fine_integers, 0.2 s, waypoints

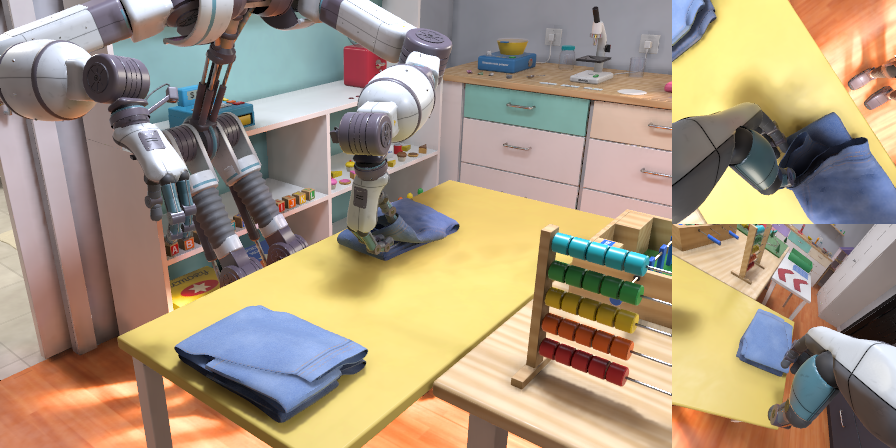R 466 -611 204, -10 1 -100, 97 -24 -9, 69, tips 21 14 153, 30 102 154, 6 103 155. L 626 -172 78, 4 77 -64, 3 64 77, 28, tips 21 -34 153, 30 -83 155, 6 -82 154. Base. Camera 1345 -1261 635, -57 73 -39, 79 61 -2
46581,-61126,20428,-24180,-18982,1080,6873,2133,1356,15282,3028,10241,15448,586,10297,15454,62574,-17151,7780,694,28202,13165,2801,2146,-3403,15280,2989,-8275,15451,617,-8213,15437,0,0,0

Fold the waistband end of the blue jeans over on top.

46581,-61124,20430,-24180,-18982,1080,6904,2145,1326,15281,3024,10265,15449,591,10242,15459,62564,-17858,7781,697,28199,13167,2858,2128,-3383,15284,3018,-8327,15453,617,-8313,15437,-12,5,-1
